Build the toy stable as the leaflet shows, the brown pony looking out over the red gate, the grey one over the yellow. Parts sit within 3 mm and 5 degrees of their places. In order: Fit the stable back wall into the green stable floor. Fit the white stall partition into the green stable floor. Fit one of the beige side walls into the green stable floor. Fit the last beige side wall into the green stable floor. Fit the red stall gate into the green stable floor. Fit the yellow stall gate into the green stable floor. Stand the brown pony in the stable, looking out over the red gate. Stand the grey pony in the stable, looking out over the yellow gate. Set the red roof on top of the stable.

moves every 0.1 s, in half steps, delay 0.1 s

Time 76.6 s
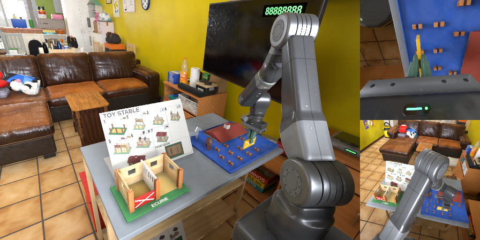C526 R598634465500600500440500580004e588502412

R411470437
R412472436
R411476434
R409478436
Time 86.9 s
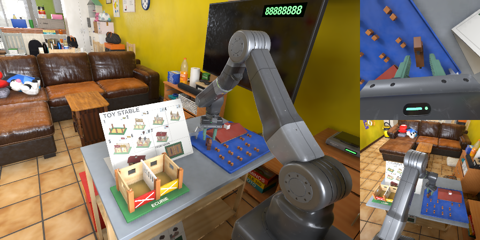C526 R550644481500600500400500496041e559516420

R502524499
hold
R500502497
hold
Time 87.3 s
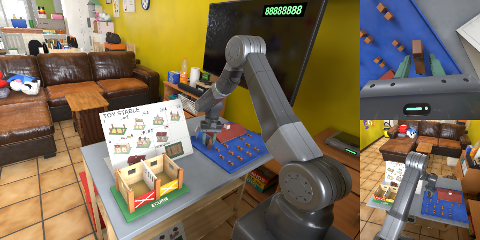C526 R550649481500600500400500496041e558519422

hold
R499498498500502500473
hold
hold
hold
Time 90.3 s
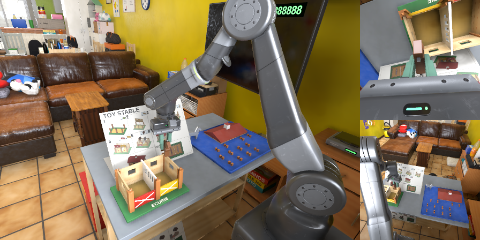C526 R491618418501600501410501456019e540495372

R429500421498484501500
R431504424498486501500
R440508431500488500500
R454512447500490500500
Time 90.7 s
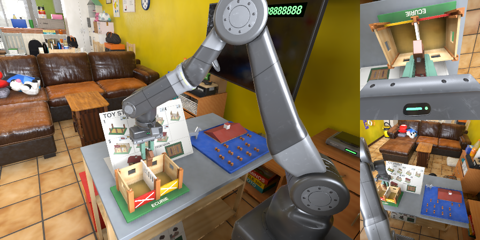C526 R475618401501600500416501446019e533497364

R471514467498492501500
R487508485
hold
hold
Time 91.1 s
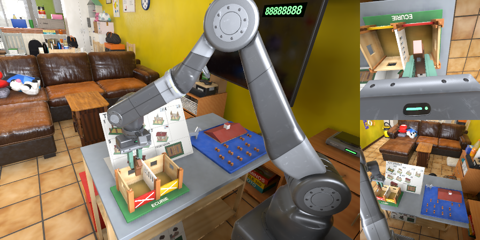C526 R468621393501600500419500441019e529500360

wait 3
R506498500
hold
R506498500
hold
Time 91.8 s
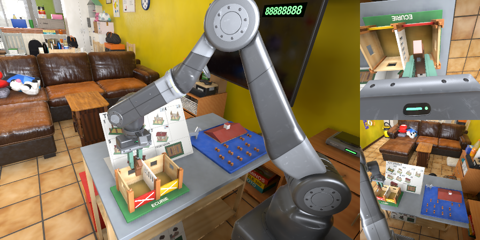C526 R468621393500600500419500441019e529500361

hold
R503514500
R503534500
R503554500
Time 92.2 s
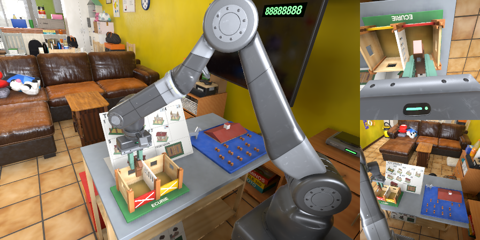C526 R468623393501600500419500441019e528500361

R503564500
R503572500
R503572500
R503560500
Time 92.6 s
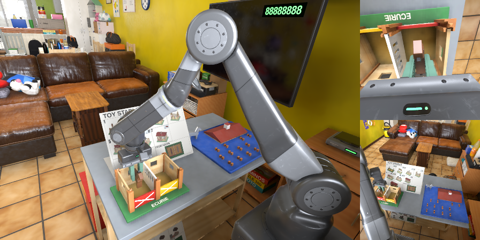C526 R468638393501600500419500441019e521507363

R503546500
R503530500
R504520499
R502508499
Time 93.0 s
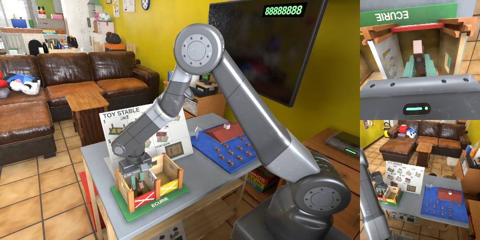C526 R468647393500600500419500441019e515513364

R502502499
hold
hold
R503498500
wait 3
R502498499500500500523
hold
hold
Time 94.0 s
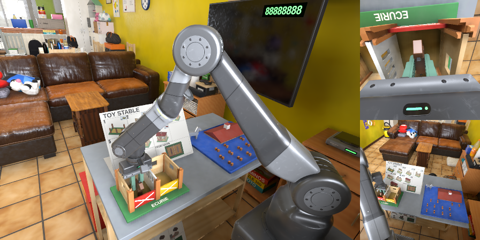C526 R468648393500600500419500441019e514514364

hold
hold
hold
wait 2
R503480500
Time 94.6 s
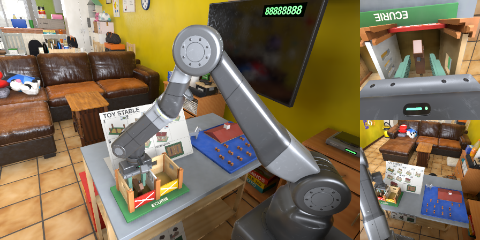C526 R468648393501600500419500441042e514514364

R503458500
R503432500
R504414499
R512410505500498500500
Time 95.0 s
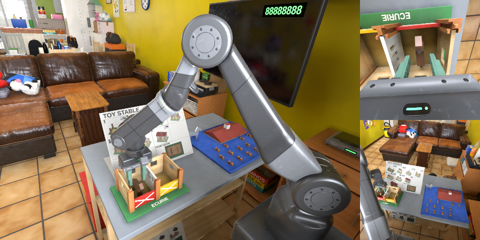C526 R468637393500600500419500441042e519509363

R526420512498494501500
R551436528498486501500
R575450543500480503500
R586464555498474504500
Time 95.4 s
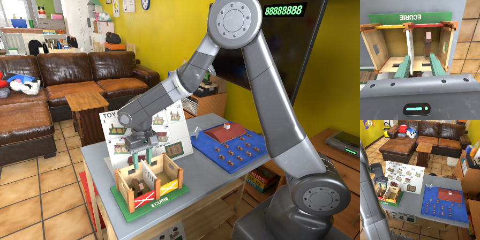C526 R476622397499600499424499435042e531499363

R588476561500472506500
R586484568501470504500
R583490574501470504500
R578496578500470503500
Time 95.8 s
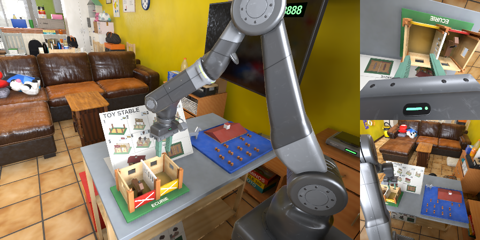C526 R494617411496600498439496421042e544492368

R574498582501470504500
R569500586501468504500
R566504588501468504500
R560508591502468506500
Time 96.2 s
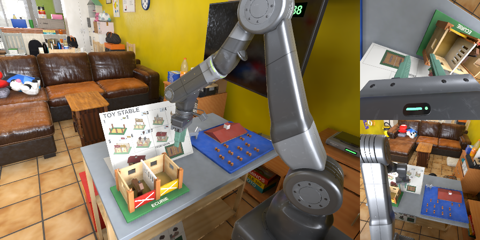C526 R509617429493600497459494409042e551492377

R556508595502468506500
R552510596502468506500
R547512597502470506500
R541514599504470505500
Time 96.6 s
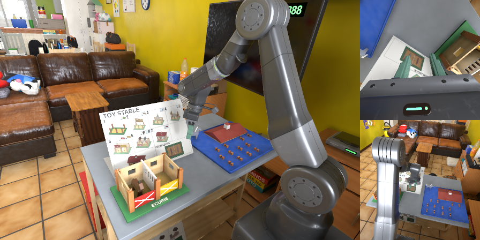C526 R521619450489599495482493402042e554496390

R536516602505470506500
R531518603505470506500
R527518604504470505500
R520520605504470505500
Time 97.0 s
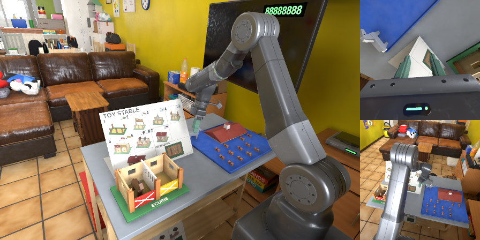C526 R528623472486599495505495400042e557504405

R514522604504472507500
R507524600504474507500
R502524591505478506500
R498524568505484503500
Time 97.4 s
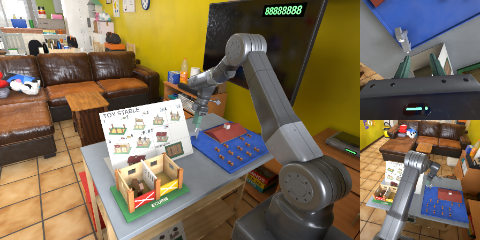C526 R531628495482598493525498403042e557518421

R497522542503490503500
R499512520501494502500
hold
hold
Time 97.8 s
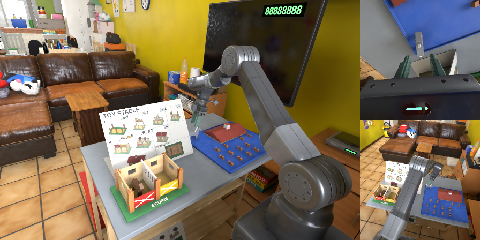C526 R530632503481598493533500405042e557528428

hold
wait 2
R497498497
R496498495
hold
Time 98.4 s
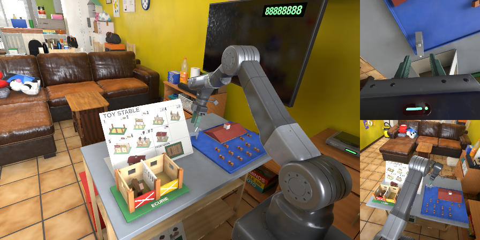C526 R530632503481598493532500405042e557527428

hold
hold
R500514497
R502530496
R502544496500502500500
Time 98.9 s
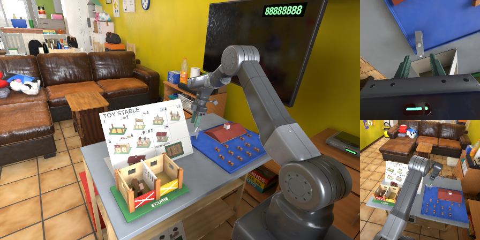C526 R530633503481598494532500405042e557528428

R500548497
R499548498
R499542498
R502532499
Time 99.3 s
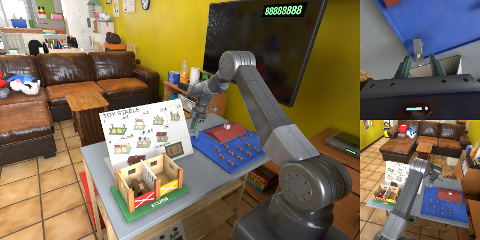C526 R530644503481598493531500405042e555533431

R502524499
hold
hold
R500498497
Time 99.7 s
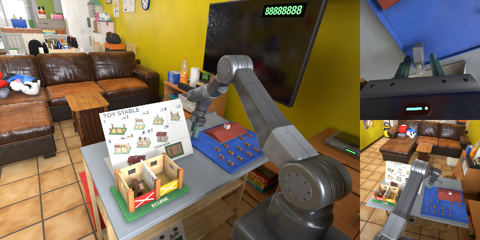C526 R530649503481598494531500405042e555536433

hold
R500498497500500500473
hold
hold
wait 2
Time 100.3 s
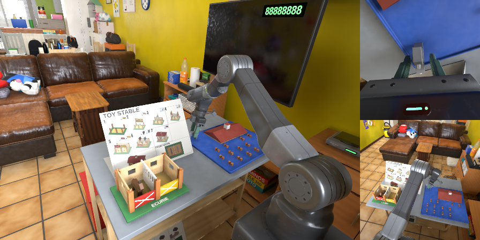C526 R530649503481598494531500405036e555536433

hold
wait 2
R499498498500500500495
hold
hold
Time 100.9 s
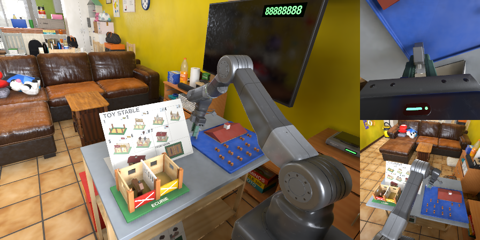C526 R530649503481598493531500405019e555536433

hold
R502482499
R502460499
R502432499
R500414497
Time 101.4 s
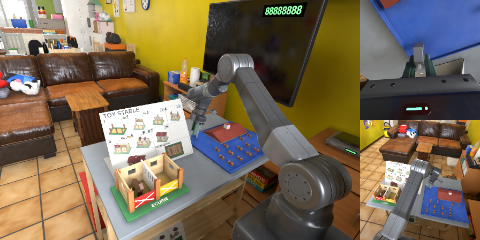C526 R530645503481598493531500405019e555534432

R502404493
R504402483500504500500
R510410460500510500500
R513424436500518500500
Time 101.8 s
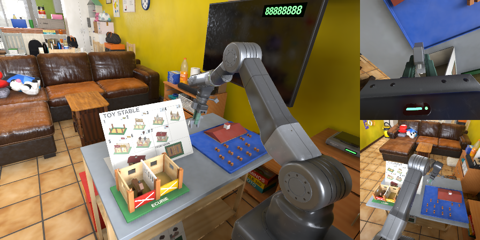C526 R530626502481598494530500405019e558523425

R513440414500524500500
R509454404499528498500
R504468398499532498500
R497478396499534498500
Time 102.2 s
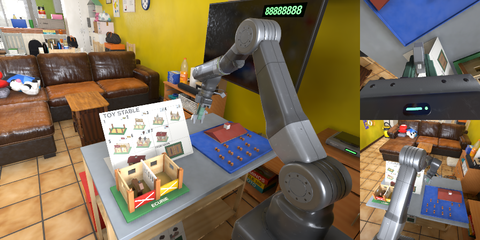C526 R533613485480598498514501401019e562505410

R489484396500534500500
R483488395500534500500
R477494398498536501500
R471500400498536501500
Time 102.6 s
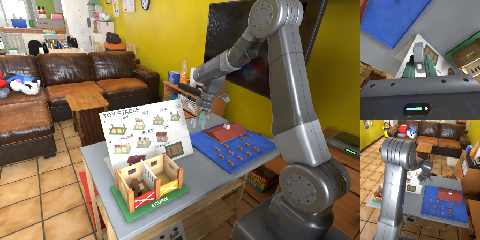C526 R531609463481598503488501401019e564493392

R464504401499536498500
R458504404499536498500
R451506407500536500500
R445510413498536501500
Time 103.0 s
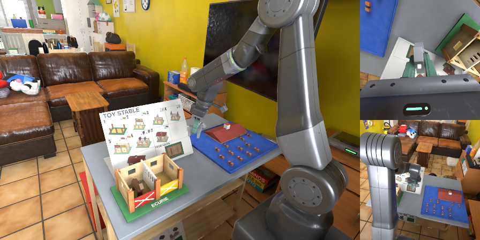C526 R523610442482598508462500408019e563488378

R438514416498536501500
R433516420498536501500
R430518426501534502500
R427520431501532502500
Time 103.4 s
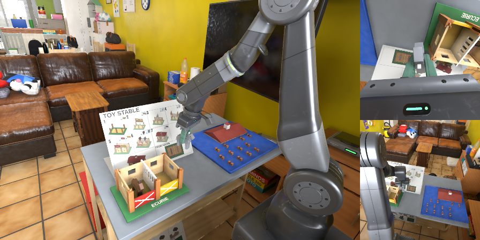C526 R510613424485598512439500421019e558487369

R426522440498530501500
R428524448498528501500
R444524464498520501500
R463520479498512501500
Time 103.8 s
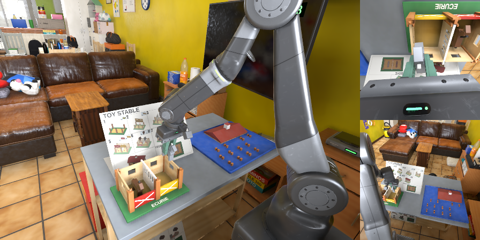C526 R494618411488598516423501437019e547490364

R485510492
hold
hold
hold
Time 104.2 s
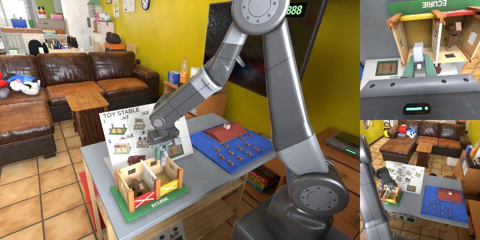C526 R489621408489598516419500441019e543492364

R500498500500502500500
hold
R503508500
R504524499
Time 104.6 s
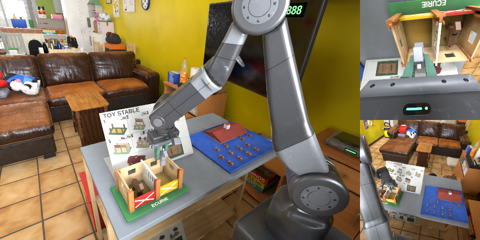C526 R489621408489598516419500442019e542492364

R503544500
R502562499
R502572499
R503574500
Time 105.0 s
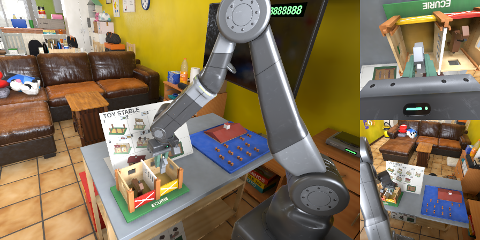C526 R489632408489598516419500442019e536496366

R503564500
R503550500
R502536499
R502524499
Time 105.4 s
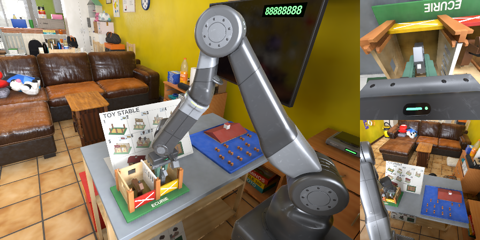C526 R489645408489598516419500442019e526504370

R502514499
hold
hold
R507502499
